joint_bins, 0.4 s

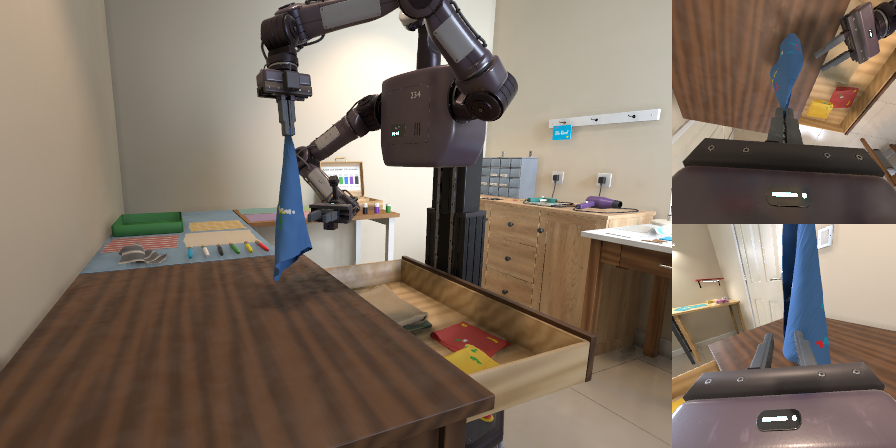R joints 48 40 -115 112 61 -15 -140, 454 15 304, 80 60 0, 60 -80 0, 29. L joints 135 -7 -136 67 -74 56 57, 554 50 512, 1 15 -99, -100 5 0, 2. Torso joints 745. Base. Camera 954 801 451, -57 -81 -17, -82 58 0

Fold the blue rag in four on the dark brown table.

131 116 134 134 137 105 115 59 128 124 122 124 128 136 148 1 128 128 128 128
